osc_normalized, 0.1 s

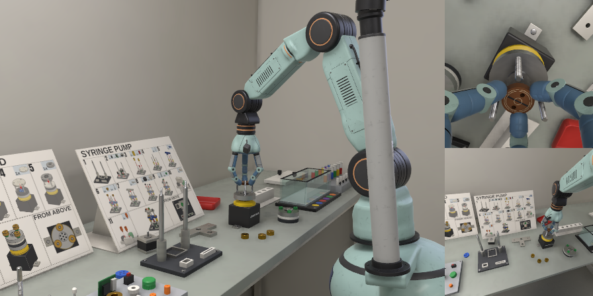R 411 -99 1043, 0 0 -100, 100 0 0, 26, tips 0 -21 146, 17 10 146, -19 11 146. Base. Camera -259 1156 1340, 51 -85 -13, -86 -52 1

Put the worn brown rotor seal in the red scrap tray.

[-0.001, 0.000, 0.064, 0.000, 0.000, 0.000, 0.84, 0.000, 0.000, 0.000, 0.000, 0.000, 0.000, 0.000, 0.000, 0.000, 0.000, 0.000, 0.000]
